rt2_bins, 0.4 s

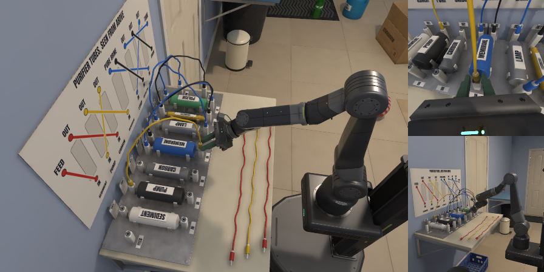R 634 -39 87, 78 20 -60, 25 -97 1, 25. Base. Camera 517 608 999, 11 -60 -79, -99 -17 0

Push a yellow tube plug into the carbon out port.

0 106 121 143 131 132 124 196 128 128 128
